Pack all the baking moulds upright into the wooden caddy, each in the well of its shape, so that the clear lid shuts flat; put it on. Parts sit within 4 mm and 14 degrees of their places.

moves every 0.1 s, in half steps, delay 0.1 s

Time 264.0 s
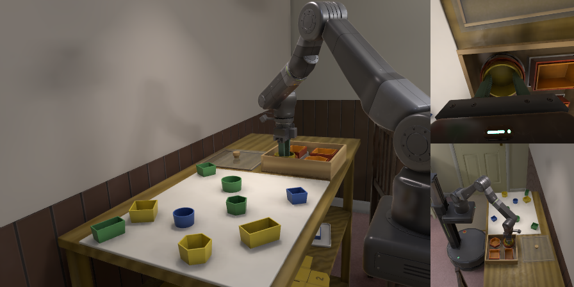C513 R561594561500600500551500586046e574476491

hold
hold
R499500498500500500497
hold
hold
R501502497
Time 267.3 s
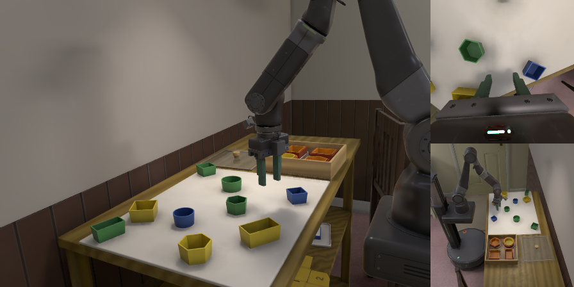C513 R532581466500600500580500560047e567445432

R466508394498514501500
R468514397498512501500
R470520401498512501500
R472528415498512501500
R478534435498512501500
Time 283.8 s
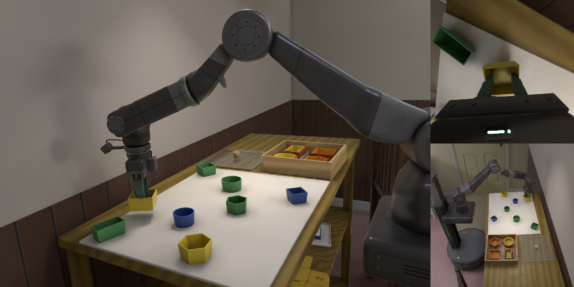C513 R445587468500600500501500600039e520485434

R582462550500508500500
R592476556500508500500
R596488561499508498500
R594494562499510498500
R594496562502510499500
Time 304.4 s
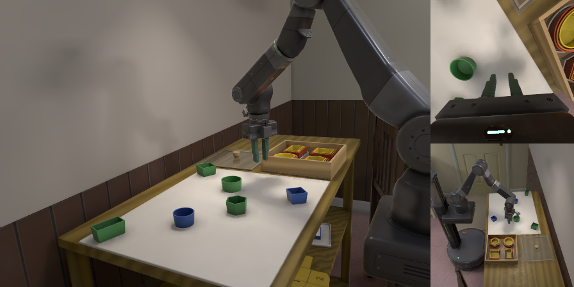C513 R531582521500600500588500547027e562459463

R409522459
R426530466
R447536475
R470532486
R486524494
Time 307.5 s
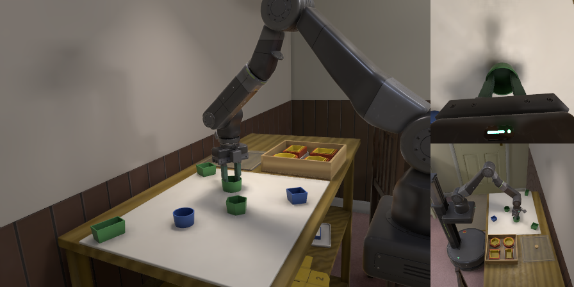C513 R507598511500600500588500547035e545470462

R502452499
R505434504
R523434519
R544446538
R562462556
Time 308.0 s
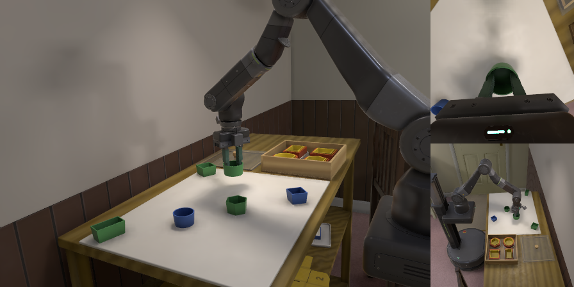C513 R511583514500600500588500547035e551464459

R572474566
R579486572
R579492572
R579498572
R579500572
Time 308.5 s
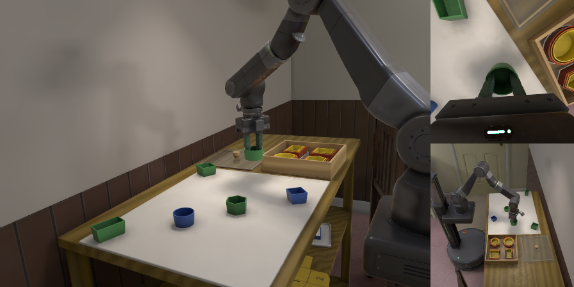C513 R528578531500600500588500547035e562461467

R579502572
R578502570
R577504571
R575506567
R566508558
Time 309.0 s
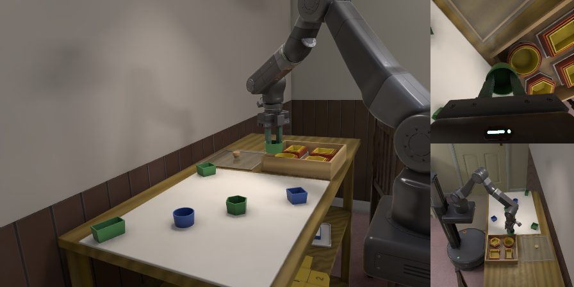C513 R551578552500600499588500547035e571465479

R553512547
R533512530
R519512515
R507508505
hold
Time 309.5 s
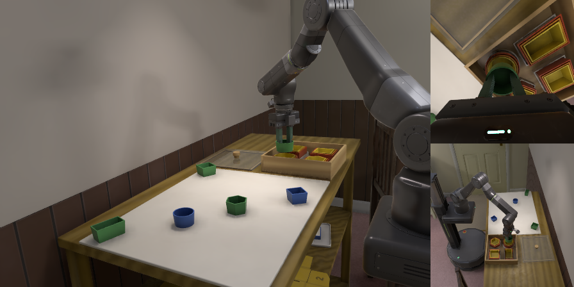C513 R561581561500600499588500548035e576470487

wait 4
R500500496
hold
hold
hold
R499512498
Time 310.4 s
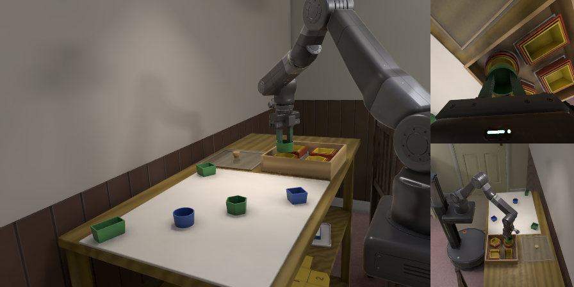C513 R561581561500600500588500547035e577470487

R499526498
R499538498
R499544498
R499542498
R499538498
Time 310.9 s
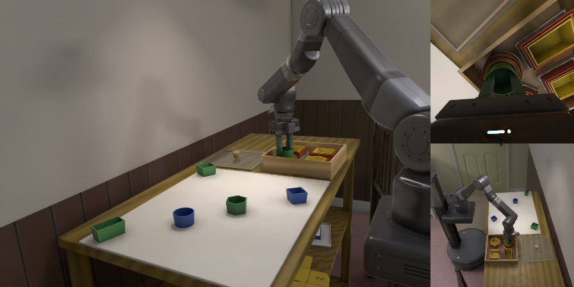C513 R561589561500600500588500547035e575474489

R502526499
R502516499
R501508497
hold
hold
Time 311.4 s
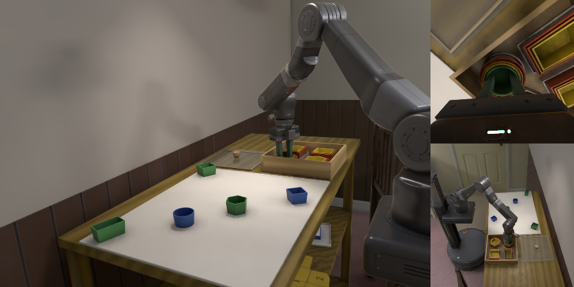C513 R561595561500600500588500547035e574477492

R500500500500500500497
hold
R501502497
R501502497
hold
R500500500501500502493
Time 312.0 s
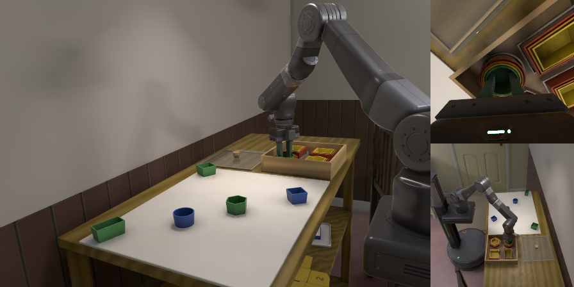C513 R561595561500600500588500547032e574477492

hold
R501500497
hold
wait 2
R502488499
R499474498
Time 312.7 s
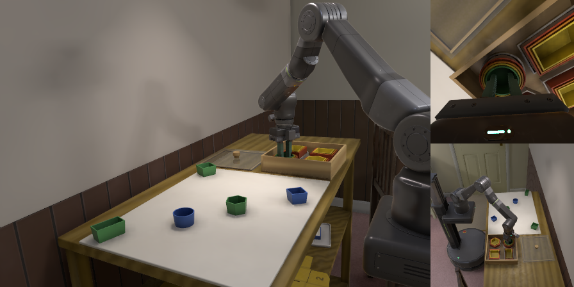C513 R561595561499600500588501547025e574477492

R494458496
R480452497
R453456495
R423472490499500498493
R402484489
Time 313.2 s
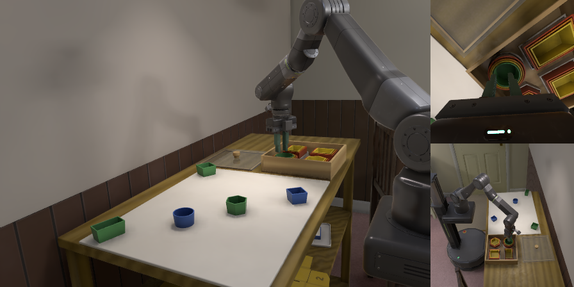C513 R556584561499600500588501547025e573472488

R395490488500498500500
R393496488
R393498488
R393500488
R393502488
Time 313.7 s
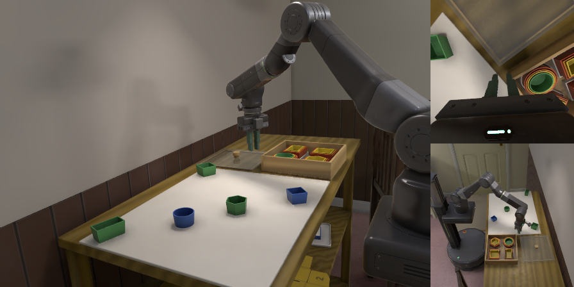C513 R528582558500600500588500548018e560477484

R393506488
R393508489501498502500
R395514488
R400520488
R417530491
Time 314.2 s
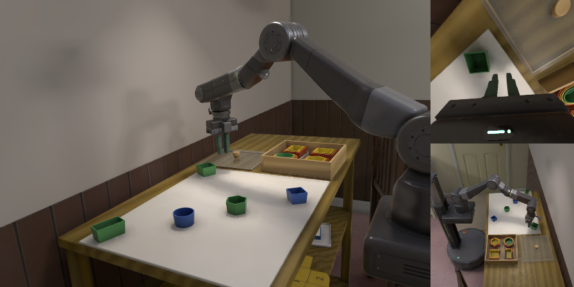C513 R499583556500600500587500549018e545490483

R438534493
R466532495
R485524497500498500500
R497512499
hold
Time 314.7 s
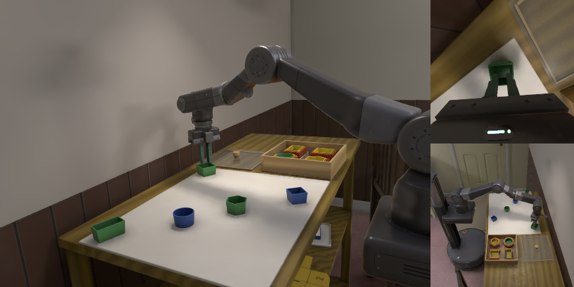C513 R485591554500600500587500549018e536503483

hold
hold
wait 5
R502512499
R502522499
R501528497
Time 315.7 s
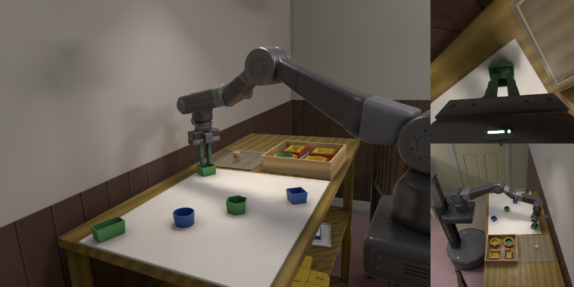C513 R485592554500600500587500550018e536504483

R501524497
R501518497
R502512499500500500512
hold
hold
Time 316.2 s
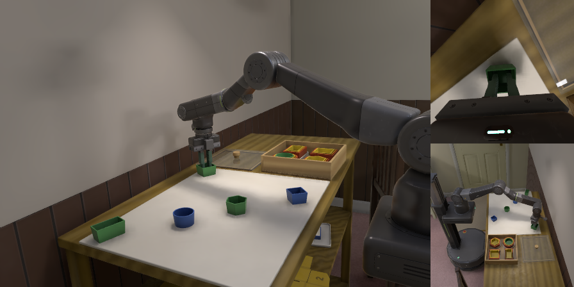C513 R485597554500600500587500550018e535506484

hold
hold
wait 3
R501488497
R501470497
R504446498
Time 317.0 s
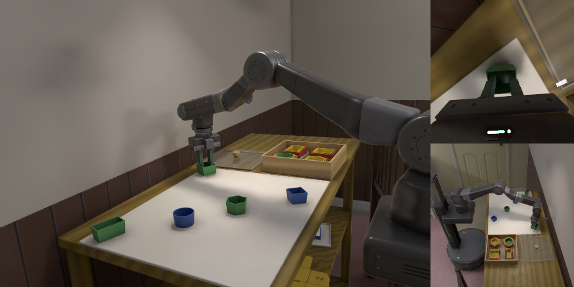C513 R485596554500600500587500550029e535506484

R512430501
R541432506501498502500
R573446510500494500500
R597464513500490500500
R607478512500488500500
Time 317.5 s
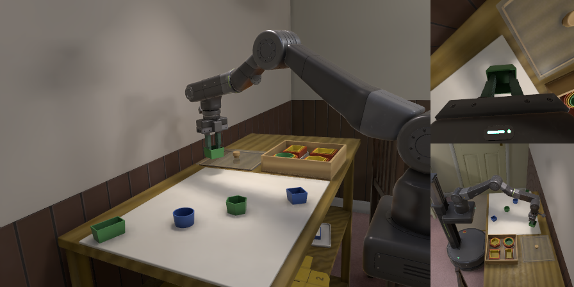C513 R496580556500600500585500552029e542493482

R615488513500486500500
R615492513500486500500
R614496516500488500500
R614498516501488497500
R613500514501486497500
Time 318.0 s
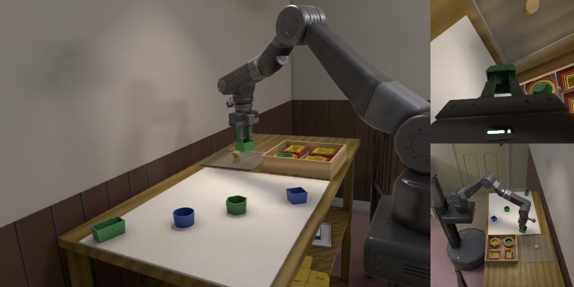C513 R526578560499600500578501562029e558478484

R613500514500486500500
R616502515500488500500
R615500513500488500500
R613500514500486500500
R613500514499486498500
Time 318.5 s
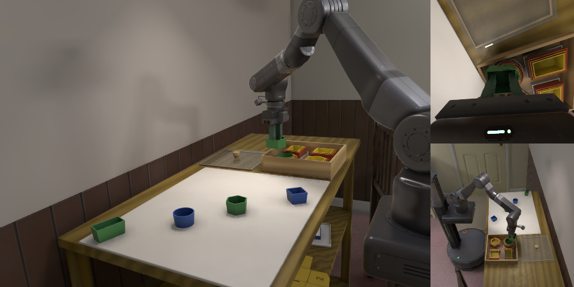C513 R556578564499600500570501572029e573472487

R613502514501486497500
R613502514502488499500
R613502514500488500500
R610506513500486500500
R596510512500486500500
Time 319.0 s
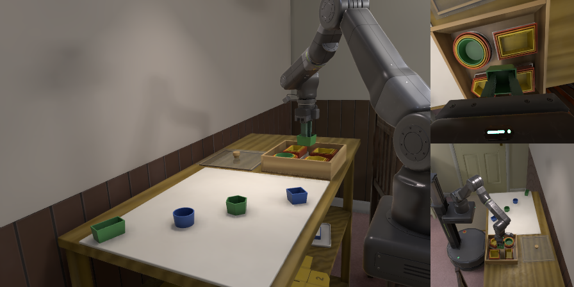C513 R584578568500600500561500579029e588470490

R579510509499488498500
R553512507501490497500
R530512502502494499500
R513508500
R502504499
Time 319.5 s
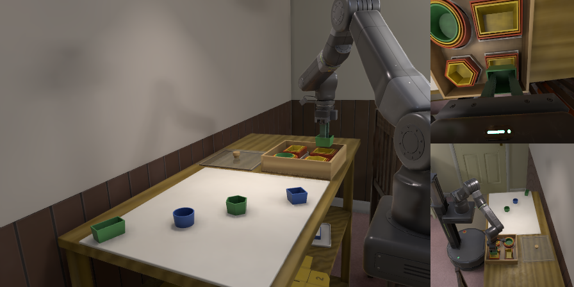C513 R603581571500600500553500585029e597471494

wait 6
R499500498
hold
hold
R499512498500498500500
R497524499
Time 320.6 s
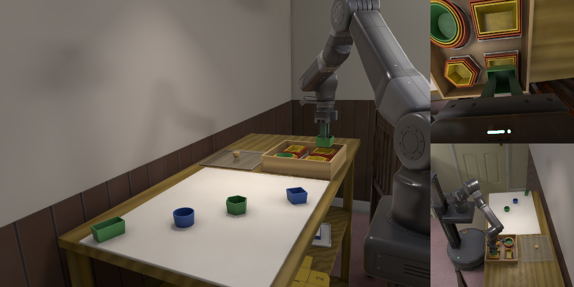C513 R602581571500600500553500585029e597472494

R497538499500498500500
R499544498500498500500
R501544497
R501536497
R499526498
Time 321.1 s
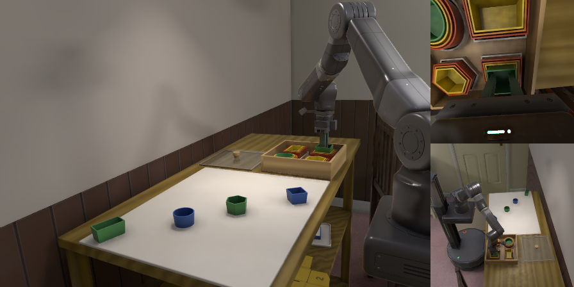C513 R602591571500600500552500586029e596476498

R499518498
hold
hold
R501500497500500500490
hold
R499502498
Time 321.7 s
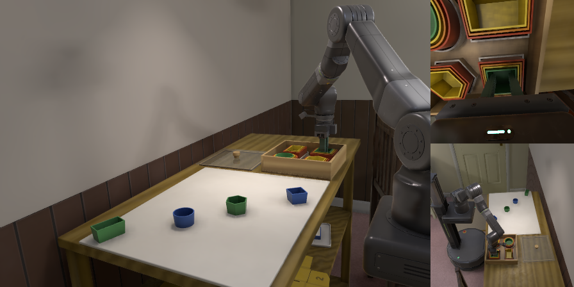C513 R602595571500600500552500586029e596478499

R499502498
hold
hold
hold
hold
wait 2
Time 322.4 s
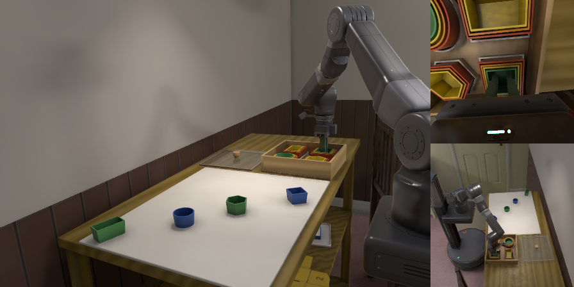C513 R602595571500600500552500586019e596478499

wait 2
R499488498
R499474498
R494456492
R486448482
R466456459
R446470438500502500497
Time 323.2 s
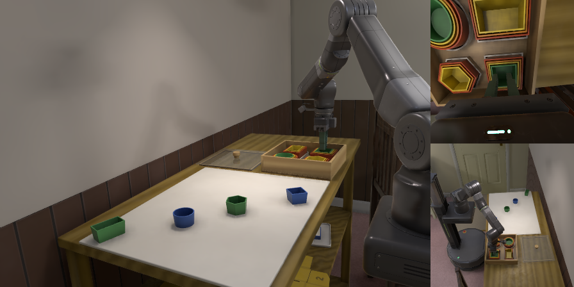C513 R601588570500600500552500586019e596473495

R432482425500504500500
R427490418500504500500
R426496417500504500500
R426498417500504500500
R426500417498504501500
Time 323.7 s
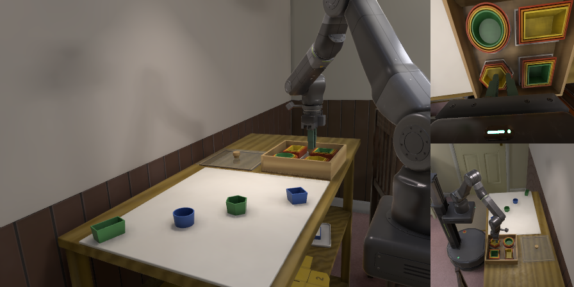C513 R583582550500600501554499584016e587461481

R426500417498504501500
R426502417500504500500
R424502418500504500500
R424500418498504501500
R427500418498504501500
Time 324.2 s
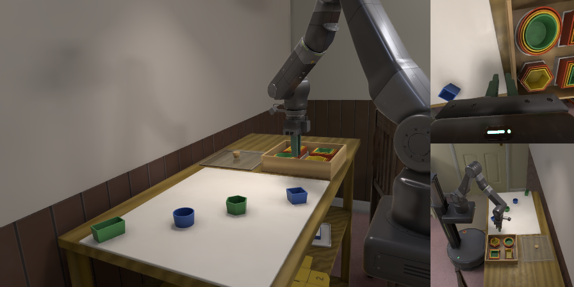C513 R563581528501600501557499582016e578455468

R426502417500504500500
R426502417501504502500
R426502417499504503500
R427502418498504501500
R427502418498506501500
